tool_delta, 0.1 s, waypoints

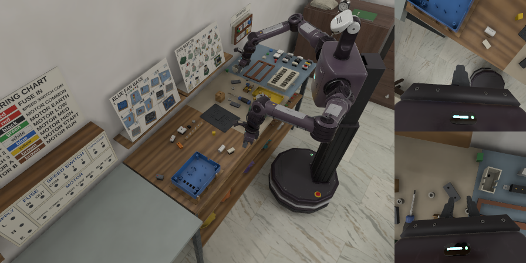R 242 1338 1758, -27 96 11, 39 0 92, 31. L 180 1203 932, -20 98 -4, 21 8 97, 0. Base. Camera 1440, -5 76 65, 100 6 0

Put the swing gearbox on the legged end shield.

R502526498497501510500 L500499500500501500500 B500500500
